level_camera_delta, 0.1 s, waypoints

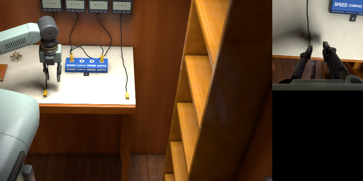R -282 1122 1301, -1 100 6, 99 0 10, 32. Camera 1206, 4 67 74, 100 -6 0

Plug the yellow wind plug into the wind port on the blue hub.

R466524480479501498500
